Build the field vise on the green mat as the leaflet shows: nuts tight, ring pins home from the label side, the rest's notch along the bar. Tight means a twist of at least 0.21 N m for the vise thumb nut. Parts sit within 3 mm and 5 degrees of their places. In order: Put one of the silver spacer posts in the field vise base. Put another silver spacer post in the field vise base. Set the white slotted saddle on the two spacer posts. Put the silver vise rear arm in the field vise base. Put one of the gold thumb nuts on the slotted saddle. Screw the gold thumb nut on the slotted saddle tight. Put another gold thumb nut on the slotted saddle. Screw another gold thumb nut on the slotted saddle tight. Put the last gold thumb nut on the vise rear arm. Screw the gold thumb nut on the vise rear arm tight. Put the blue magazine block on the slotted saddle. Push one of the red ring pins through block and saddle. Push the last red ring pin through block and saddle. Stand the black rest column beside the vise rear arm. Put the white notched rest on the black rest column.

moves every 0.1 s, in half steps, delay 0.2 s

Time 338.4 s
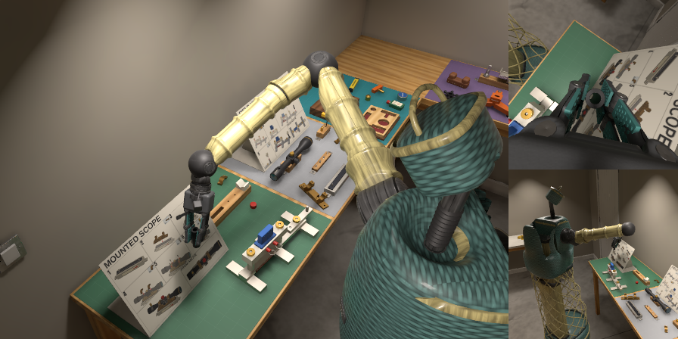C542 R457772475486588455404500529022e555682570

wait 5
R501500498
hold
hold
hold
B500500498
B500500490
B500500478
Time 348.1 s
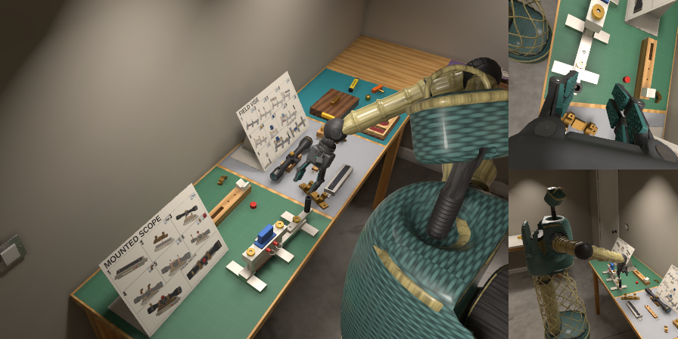C542 R551791558461590481421478558060e679681562

R463498519544420515500
R463500519545420513500
R463502519545420513500
R463502519544420510500
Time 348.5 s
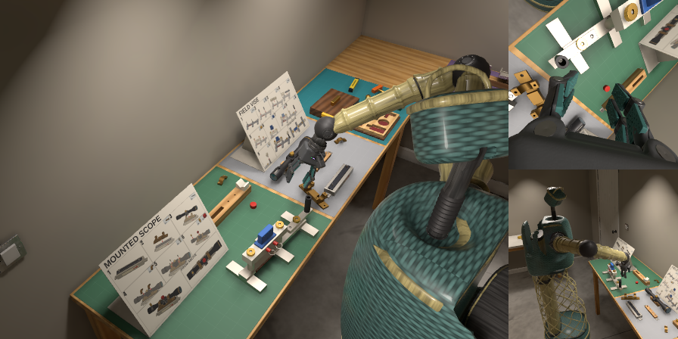C542 R542790563460591488410459484060e669681565

R464502517545420508500
R461502518546420507500
R461502518545420506500
R463502519546420504500
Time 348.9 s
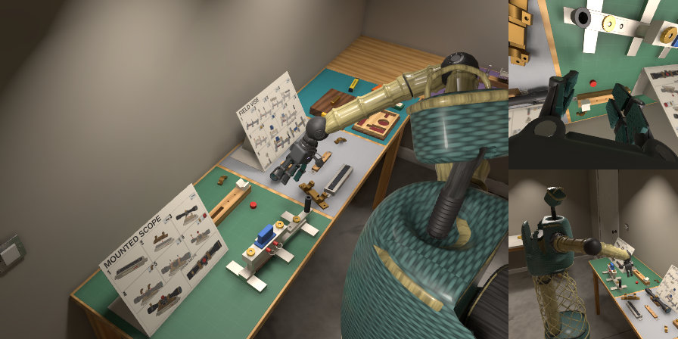C542 R535791566460591494436467431060e663680567

R465502520546420502500
R463502519546420500500e460496506
R462502516544420499500
R461502518545420497500
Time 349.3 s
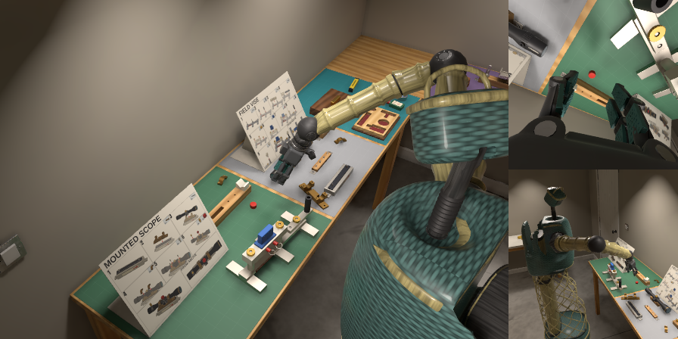C542 R526792571459591501490496401060e654678569

R463502519548422496500
R464502517546420495500
R464502517545420492500
R463502519546420491500
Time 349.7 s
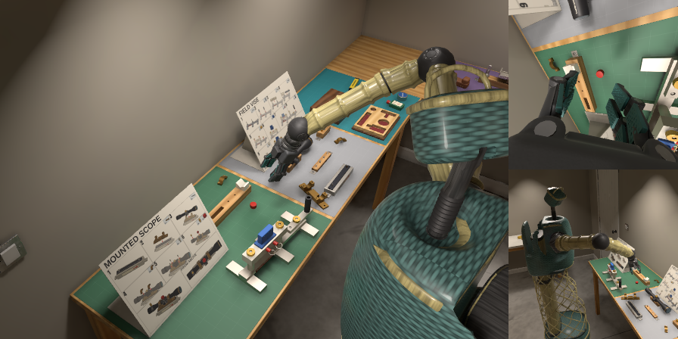C542 R517792575459591508554532422060e642676569

R463502519547422489500
R463502519547422489500
R462500516546420486500e446482494
R463500519545422483500
